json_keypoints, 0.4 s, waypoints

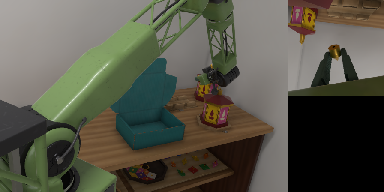R 1068 -26 226, 63 67 -40, -78 50 -38, 26. Base. Camera -297 -432 681, 82 43 -39, 50 -86 9
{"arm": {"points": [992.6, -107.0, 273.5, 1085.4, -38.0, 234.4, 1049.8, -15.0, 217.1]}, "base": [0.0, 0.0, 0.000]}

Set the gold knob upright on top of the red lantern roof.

{"arm": {"points": [963.7, -150.4, 262.9, 1069.6, -95.1, 248.0, 1058.4, -78.7, 243.3]}, "base": [0.1, 0.0, 0.000]}
